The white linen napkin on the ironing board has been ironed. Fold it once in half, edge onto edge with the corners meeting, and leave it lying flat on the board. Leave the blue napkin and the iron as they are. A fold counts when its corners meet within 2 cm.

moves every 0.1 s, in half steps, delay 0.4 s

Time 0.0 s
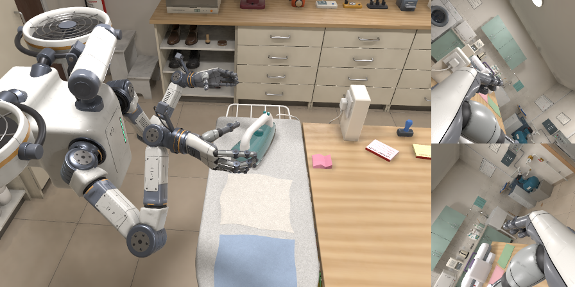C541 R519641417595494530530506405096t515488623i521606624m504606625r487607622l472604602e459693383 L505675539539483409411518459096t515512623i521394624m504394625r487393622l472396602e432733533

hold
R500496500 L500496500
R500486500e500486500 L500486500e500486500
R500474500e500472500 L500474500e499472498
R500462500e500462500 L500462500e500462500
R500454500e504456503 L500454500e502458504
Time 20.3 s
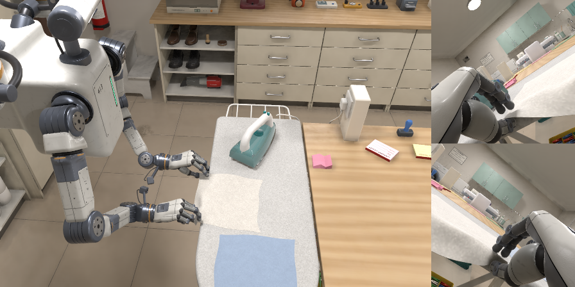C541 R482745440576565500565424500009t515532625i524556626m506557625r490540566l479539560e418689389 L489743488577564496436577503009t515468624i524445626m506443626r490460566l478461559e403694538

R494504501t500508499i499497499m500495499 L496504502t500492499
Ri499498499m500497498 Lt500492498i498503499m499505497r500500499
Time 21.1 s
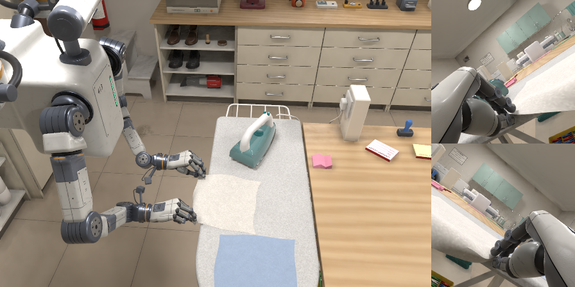C541 R479745440576565500565424500000t514538626i524550626m507551627r490540566l479539560e417689389 L487743488577564496436577503000t515464626i524451625m507450627r490460565l478461559e402694538

R502494499m500492496l500500498 L501494502r500500497l500500498
R500500500500500500500r500500497l500500498 Ll500500498
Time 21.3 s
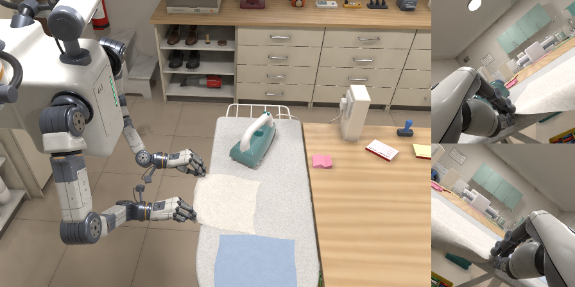C541 R479743440576565500565424500000t514538625i524549625m507550626r490540564l479539558e416689388 L487741488577564496436577503000t516464626i524452625m508451627r490460563l479460557e401693539

Rl500500498 Lr500499497l500499498
Rr500501497l500501498 Ll500499498
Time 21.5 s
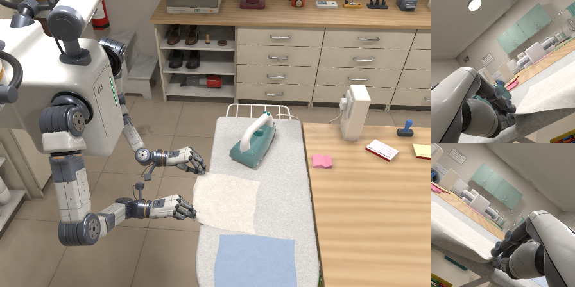C541 R480739440576565500565424500000t513538625i524549625m505549626r490540562l479540556e416687386 L487738488576564496436577503000t516464625i524452625m507451626r490460561l479460555e400692540

R503494501l500501498e508498498 L502494499l500499498
R509464500499500498500e511488483 L508464498r500499499
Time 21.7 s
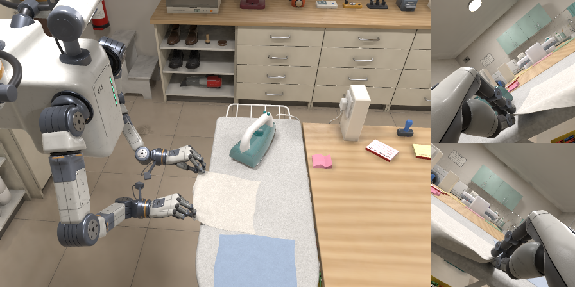C541 R480739440577564501564423500000t513538625i524549625m505549626r490540561l479540555e416687386 L487737488576564496436577503000t516464625i524452625m507451626r490460560l479460554e400692540

R519432497500500496500r500501499l500501499 L514432497501500497500l500499499
R523420497l500501499 L519420497500500496500r499499499
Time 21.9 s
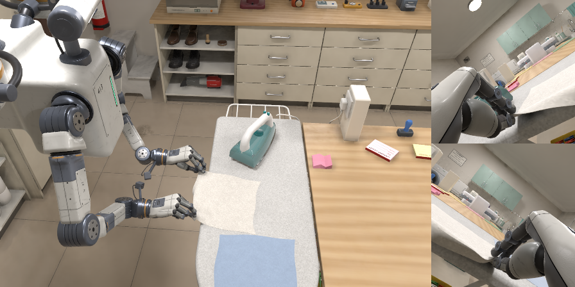C541 R480739440576564500564424500000t513538625i524549625m506549626r490540559l479540553e416687386 L487737488576564496436577503000t516464625i524452625m507451626r490460559l479460553e400692540

R526418498500500496500r500501499 L521420498r499499499
R526422498r499501499 L523422497500500496500
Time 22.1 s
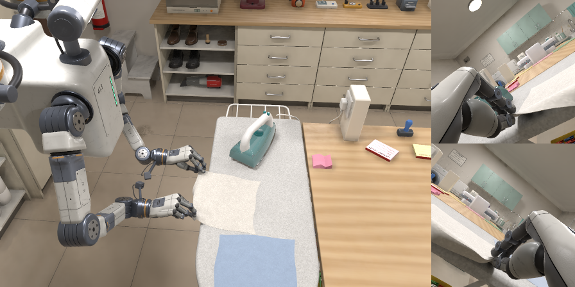C541 R480738440577564500564423500000t513538625i524549625m506549626r490541557l478541552e418686384 L487736488576564496436577503000t516464625i524452625m507451626r490459557l478459552e399692541

R528424497500500496500 L523424497
R528428497500500496500r500501500e518478482 L523428497500500496500
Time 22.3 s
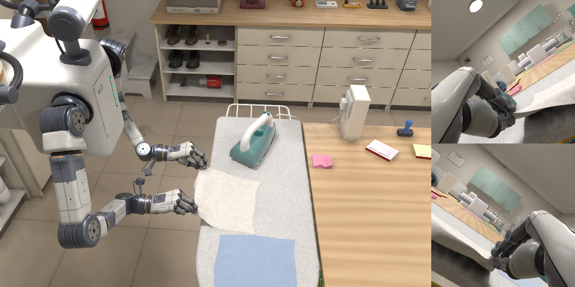C541 R482731440577563500563423500000t513538625i524549625m506549626r490541557l478541552e418685382 L489730488577564496436577503000t516464625i524452625m507451626r490458557l478459551e398691542

R530428498r500501500e521478484 L525428496r500499500
R530432498501500497500e518480486 L528430497
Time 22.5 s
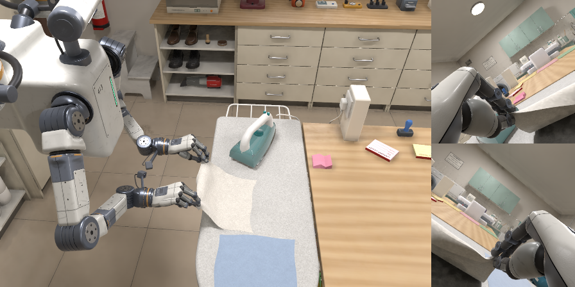C541 R485720439578562500562422500000t513538625i524549625m506549626r490542556l478542551e419681378 L492719488578563496437578503000t516464625i524452625m507451626r490458556l478458551e397690543

R533432498500500496500 L529432496498502496500
R535434498500500496500 L530434498500502496500
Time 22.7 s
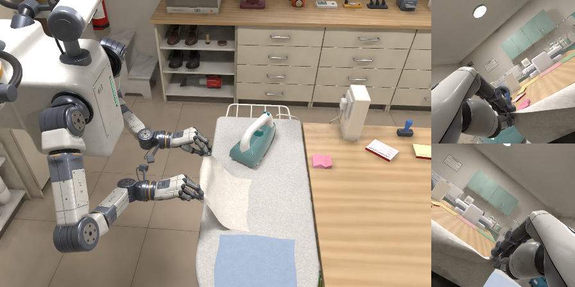C541 R488714439579562500562421500000t513538625i524549625m506549626r490542556l478542551e419680377 L494713488579562497438579503000t516464625i524452625m507451626r490458556l478458551e397691542

R532442497 L528442497500500496500
R520464499501500497500 L517464498
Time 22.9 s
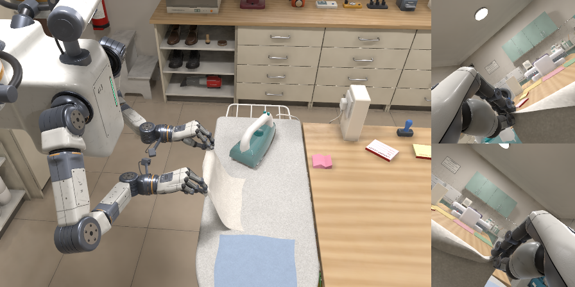C541 R491706439579561500561421500000t513538625i524549625m506549626r490543556l478542551e422677375 L496705487579561497439579503000t516464625i524452625m507451626r490457556l478458551e397691541

R506486499
L500498500
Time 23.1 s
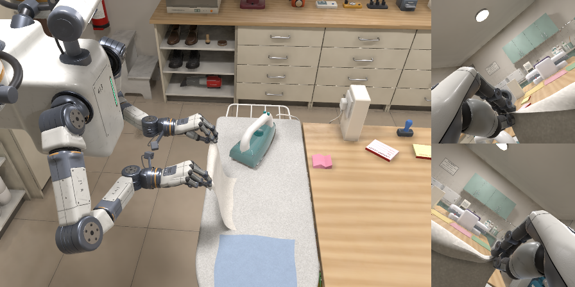C541 R495699439580560500560420500000t513538625i524549625m506549626r490543556l478542551e424675374 L499697487580560496440580503000t516464625i524452625m507451626r490457556l478458551e399692540

R500500500
hold
